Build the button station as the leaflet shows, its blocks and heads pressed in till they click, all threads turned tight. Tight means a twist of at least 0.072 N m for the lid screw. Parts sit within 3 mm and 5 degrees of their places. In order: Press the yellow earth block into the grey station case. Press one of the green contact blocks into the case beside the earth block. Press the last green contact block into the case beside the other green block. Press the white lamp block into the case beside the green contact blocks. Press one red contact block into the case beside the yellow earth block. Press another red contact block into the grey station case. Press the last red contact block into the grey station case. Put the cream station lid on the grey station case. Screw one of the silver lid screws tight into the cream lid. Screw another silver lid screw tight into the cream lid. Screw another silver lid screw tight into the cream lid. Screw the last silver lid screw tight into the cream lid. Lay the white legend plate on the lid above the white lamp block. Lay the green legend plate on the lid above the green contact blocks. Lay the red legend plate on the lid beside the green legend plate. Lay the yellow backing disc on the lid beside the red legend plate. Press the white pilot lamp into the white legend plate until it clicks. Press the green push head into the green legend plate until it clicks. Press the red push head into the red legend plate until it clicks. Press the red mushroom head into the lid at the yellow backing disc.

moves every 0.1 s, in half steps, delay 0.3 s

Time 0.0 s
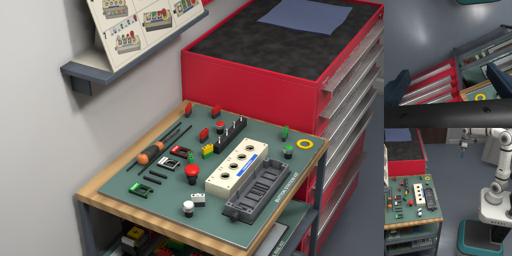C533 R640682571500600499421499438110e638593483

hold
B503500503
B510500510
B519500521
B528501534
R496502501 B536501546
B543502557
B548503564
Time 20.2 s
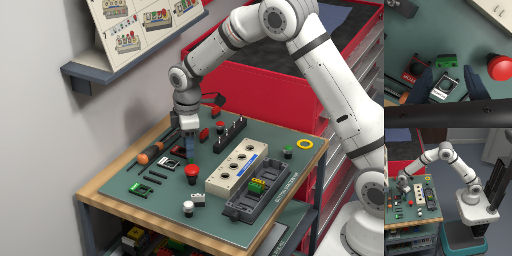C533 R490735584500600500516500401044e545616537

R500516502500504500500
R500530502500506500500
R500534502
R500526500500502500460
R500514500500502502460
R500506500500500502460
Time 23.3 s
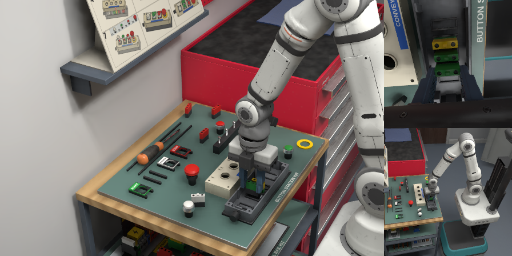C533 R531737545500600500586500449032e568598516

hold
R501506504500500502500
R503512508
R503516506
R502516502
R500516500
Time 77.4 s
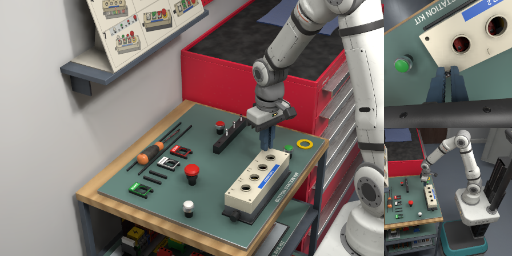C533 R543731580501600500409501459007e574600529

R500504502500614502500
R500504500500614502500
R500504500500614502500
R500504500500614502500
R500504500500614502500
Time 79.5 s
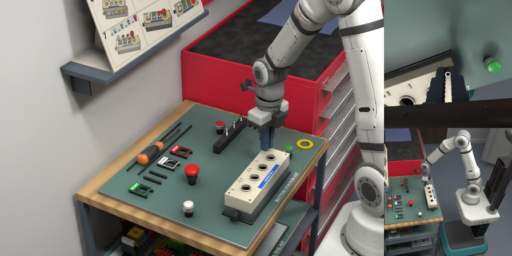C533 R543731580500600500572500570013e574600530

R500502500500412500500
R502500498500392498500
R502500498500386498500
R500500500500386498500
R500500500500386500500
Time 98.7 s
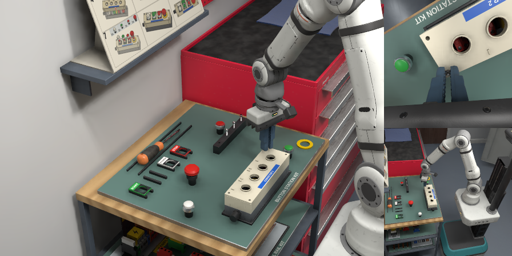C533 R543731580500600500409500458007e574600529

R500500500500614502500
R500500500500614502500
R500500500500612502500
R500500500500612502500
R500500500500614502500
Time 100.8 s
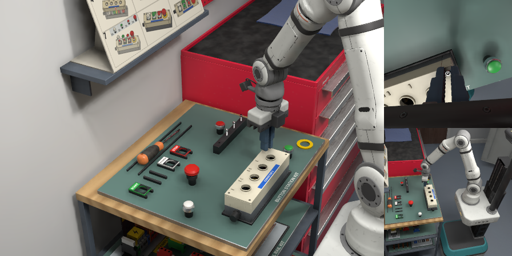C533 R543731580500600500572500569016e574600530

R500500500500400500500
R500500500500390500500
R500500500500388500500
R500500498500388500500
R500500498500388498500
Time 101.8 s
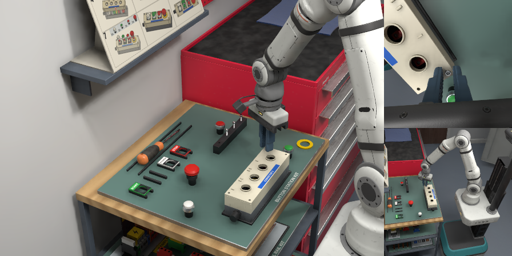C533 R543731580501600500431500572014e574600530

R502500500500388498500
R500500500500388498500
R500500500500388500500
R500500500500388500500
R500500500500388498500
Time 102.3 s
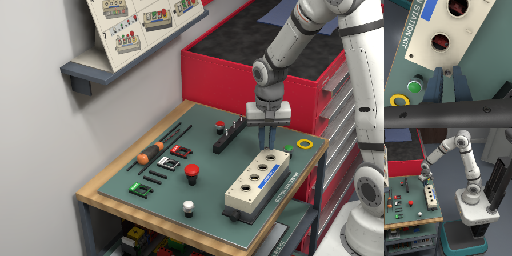C533 R543731580500600500403501477014e574600529

R500498500500388498500
R500498500500388498500
R500500500500388500500
R500500500500414500486
R500500500500458500500
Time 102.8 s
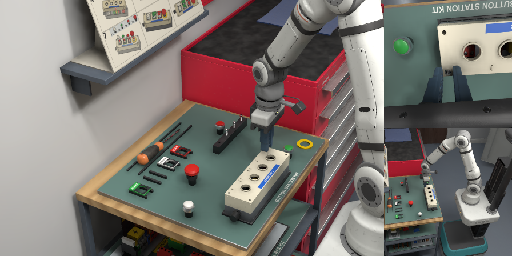C533 R543731580500600500470500405014e574600529

R500500500500488500500
hold
R500500500500526500500
R500500500500570500500
R500500500500600500500
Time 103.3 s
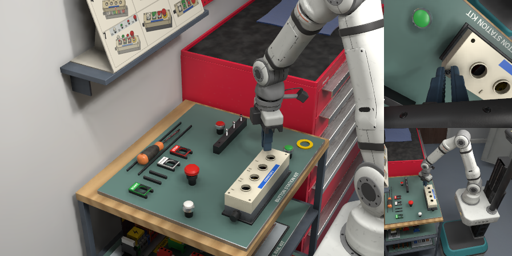C533 R543731580500600500520500402007e574600529

R500500500500610502500
R500500500500612502500
R500500500500612502500
R500500500500612502500
R500500500500612502500
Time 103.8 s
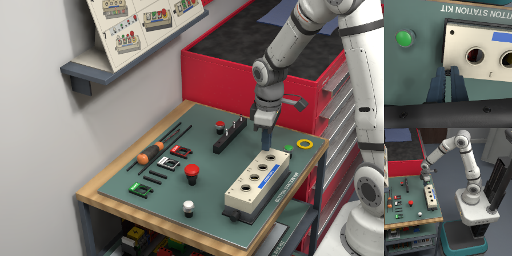C533 R543731580500600500448500415007e574600529

R500500498500612502500
R500500498500612502500
R500500498500612502500
R500500498498612502500
R500500500498612502500
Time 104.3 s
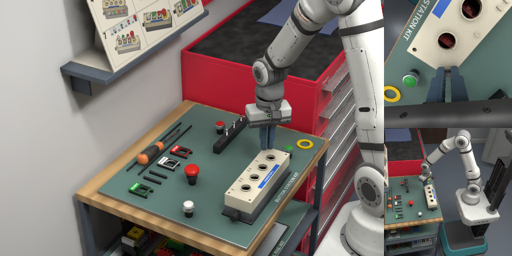C533 R543731580501600501400501501007e574600529

R500500500500614502500
R500500500502614500500
R500500500500614500500
R500500500500612502500
R500500500500612502500
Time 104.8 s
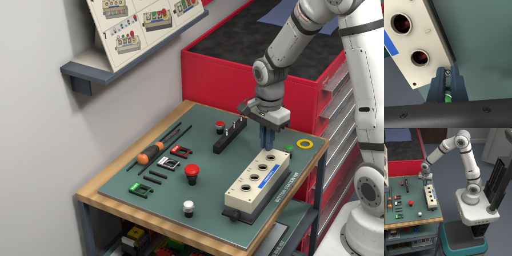C533 R543731580500600500449500586007e574600529

R500500500500612500500
R500500500500614500500
R500500500502588500500
R500500500500544500500
hold
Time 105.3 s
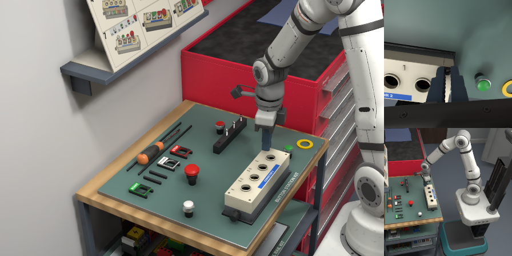C533 R543731580500600500548500588008e574600530

R500500500500502500500
hold
hold
R500500500500500500510
R500500500500500500507
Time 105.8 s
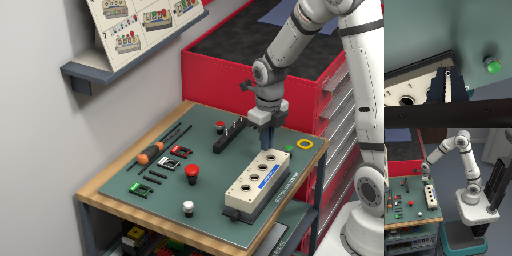C533 R543731580500600500572500570007e574600530

hold
hold
R500490500
R498476500500498500500
R491474511500482500508
R476488529500456500500
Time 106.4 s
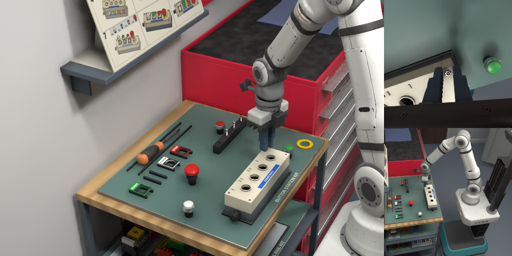C533 R543730580501600500572500570014e574600529

R459504551500430500500
R448514564500408500500
R443514572500396500500
R441514573500392500500
R441514573500394500500
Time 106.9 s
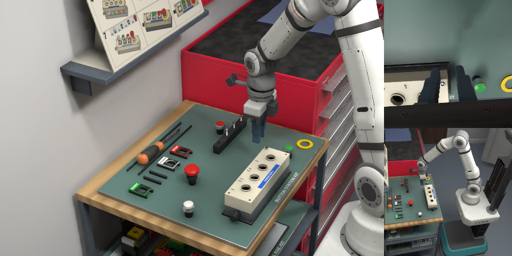C533 R535728590500600500531500595022e570603534

R443516572500396500500
R452512559502412500500
R467508540502438500500
R481502524502464500500
R493502509500484500500
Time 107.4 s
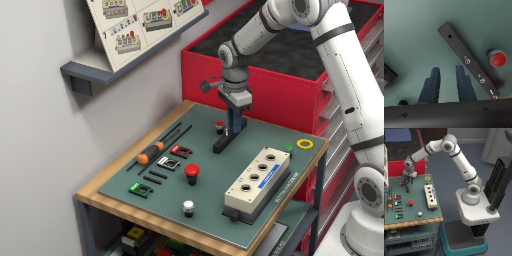C533 R520732608500600499442501582022e560615548

hold
hold
hold
hold
hold
hold
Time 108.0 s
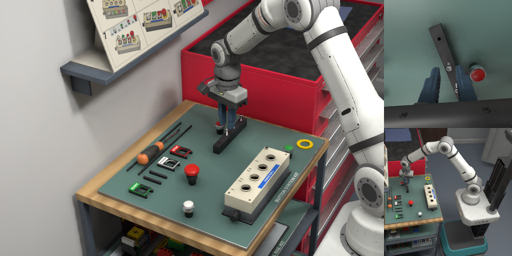C533 R517733611500600500429500571022e558617550

hold
R500516502
R500530504500500502478
R500524502
hold
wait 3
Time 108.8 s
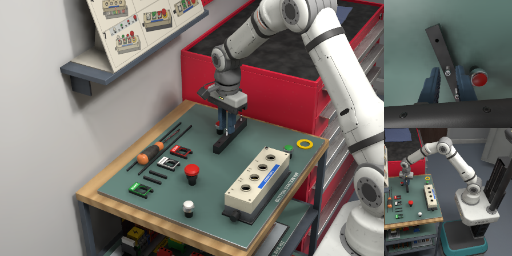C533 R517737612500600500429500571015e558619552

R500496500
R500480500
R500460500
R500446496500494500500
R503446488500480500500
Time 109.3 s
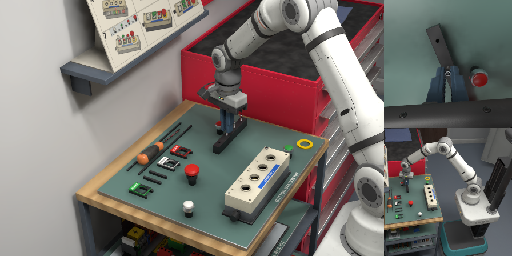C533 R517737612500600500429500571007e558618551

R504460470500452500500
R506476450500424498500
R507486440502406498500
R508490436500396498500
R508492434500392498500
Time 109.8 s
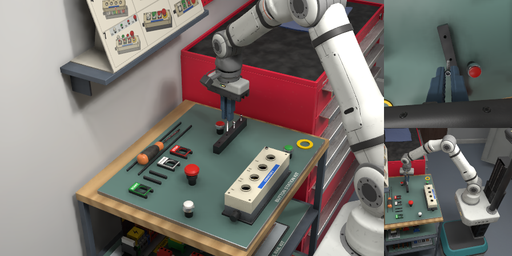C533 R518725607499600500414499551007e562611543

R508492434500392500500
R508492434500392500500
R508492434500392498500
R508492434500392498500
R508490434500392498500
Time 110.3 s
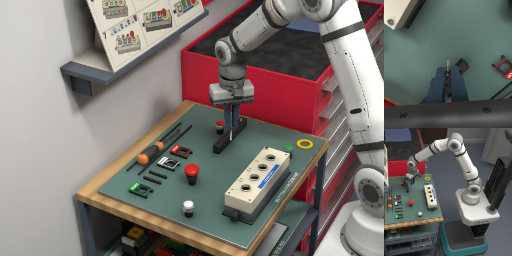C533 R520722590499600501409500458007e566604532

R508490433500392498500
R508492433500392498500
R508492434498392500500
R508490434498392500500
R508490434500394498500
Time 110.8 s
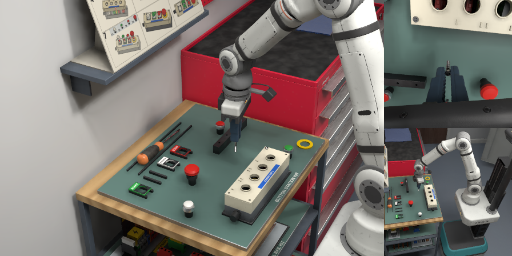C533 R522720572500600501486501401007e571598520

R508492434500394498500
R508492434500392500500
R508492434500392500500
R508490433500392500500
R508490434500392498500
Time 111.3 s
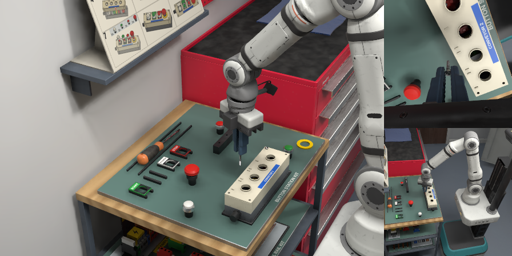C533 R525718555500600500575500434007e577594510

R508490434500392498500
R508492434500394500500
R508494438498400500500
R507496446498410500500
R503506462498438500500
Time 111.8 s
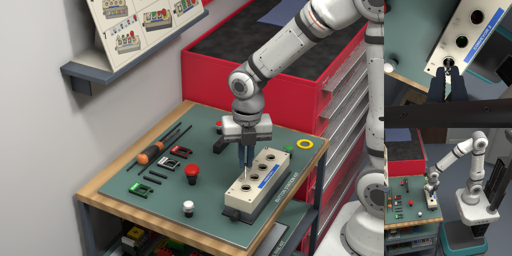C533 R527715537500600501596500528007e585592500

R503516478500466500500
R501514492500486500500
hold
hold
hold
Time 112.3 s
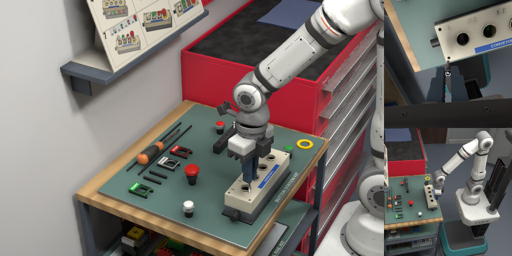C533 R528717527500600500564500577007e587592498

R500510504
R501520504
R501520504
R502514502
R500514500
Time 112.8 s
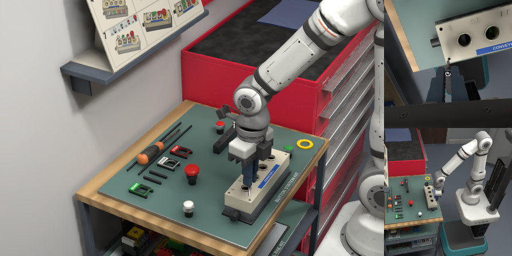C533 R528719527500600500564500577007e585592499

R500514500
R500510500
hold
hold
hold
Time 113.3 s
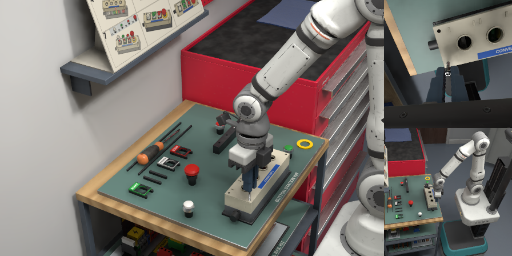C533 R529723527500600500564500577007e582592501

R500510500
R500522500
R500528500
R500526500
R500520500
R500514500
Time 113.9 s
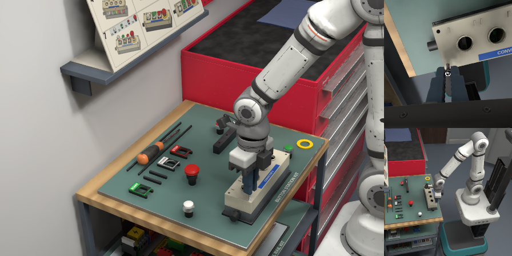C533 R529726527500600500564500577007e579593503

R500510500
R500508500
R500508500
R500506500500508500500
R500508500500546500500
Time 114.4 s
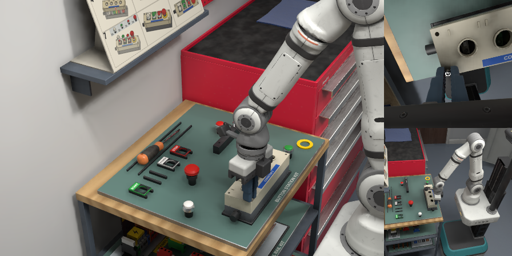C533 R529730527500600500564500577008e575594505

R500508500500588500500
R500508500500608500500
R498508500500614502500
R498508500500614502500
R498508500498614502500
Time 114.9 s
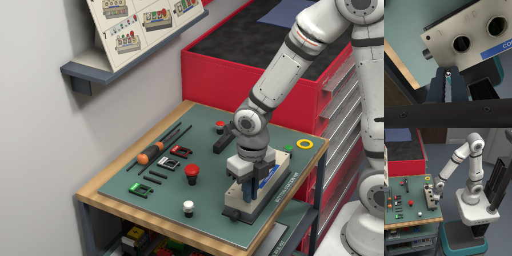C533 R529731527500600500590500543007e575594505

R498508500498614502500
R498508500498614502500
R498508500500614500500
R498508500500614500500
R498508502498614502500
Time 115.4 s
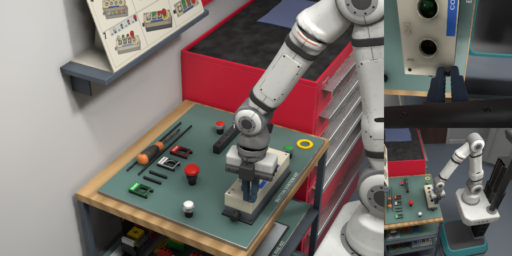C533 R529731527500600500583500444007e575594505

R498508502498614502500
R498508502500614502500
R498506502500614500500
R498506502500614500500
R498506502500614502500
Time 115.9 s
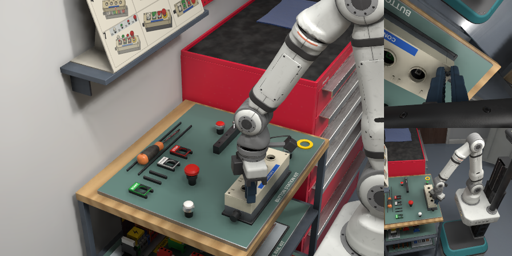C533 R529731527500600500494500400007e575594504

R498506502500614502500
R498506502500616502500
R498506502500616502500
R498506502500614502500
R498506502498614502500
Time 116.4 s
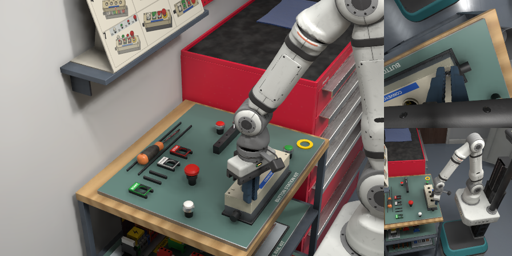C533 R529731527500600500411500454007e575594504

R498506502498614502500
R500506502500614502500
R500506502500614500500
R500506502500614500500
R500506502500614502500
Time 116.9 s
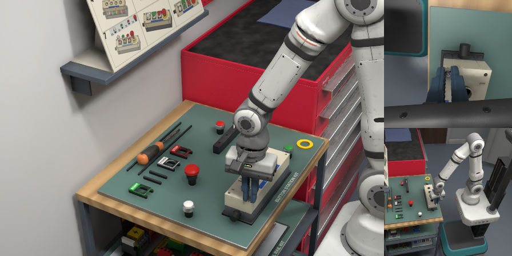C533 R529731527500600500416500554007e574594505

R500506502500614502500
R500506502500608500500
R500506502500568500500
R500506502500526500500
hold
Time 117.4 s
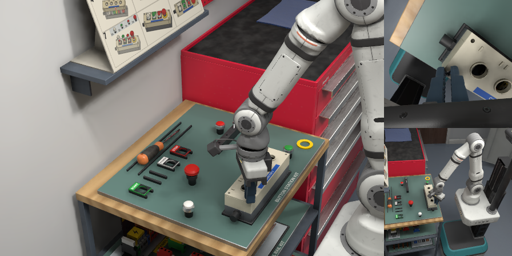C533 R529731527500600500504500600007e574594505

hold
R500506502500500500510
R500506502500500500506
hold
hold
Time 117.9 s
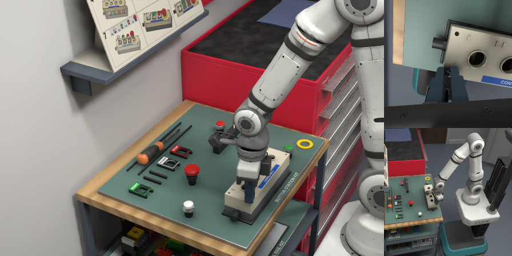C533 R529731527500600500524500597007e574594505

hold
hold
hold
R500504500
R500504500500492500500
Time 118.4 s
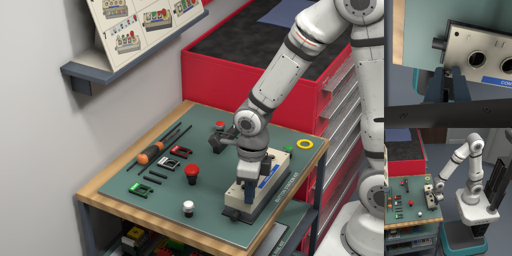C533 R529731527500600500524500597013e574594505

R500504500500454500500
R500504500500412500500
R500502502502390500500
R498502502502386500500
R500502500500386500500
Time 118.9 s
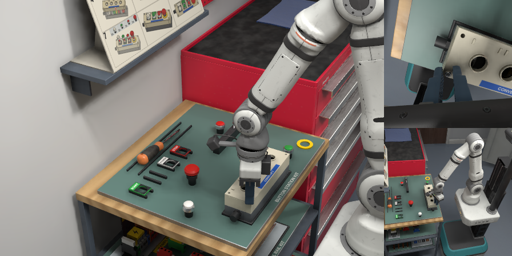C533 R529731527500600500492500600013e574594505

R502502500500386498500
R502502502502386498500
R500502502502386500500
R502502502500388500500
R502502502500388498500
